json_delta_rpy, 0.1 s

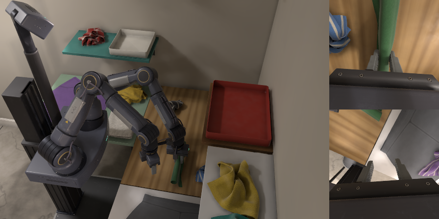R 468 -148 1011, 0 0 -100, 53 -85 0, 51. L 567 47 814, 5 0 -100, -100 6 -5, 23. Base. Camera 681 -927 2154, -13 70 -70, 99 16 -2

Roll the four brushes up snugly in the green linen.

{"left": {"position": {"x": 0.0, "y": -0.3, "z": 3.4}, "rotation": {"roll": 0.1, "pitch": 0.2, "yaw": 0.0}, "grip": 0.19}}
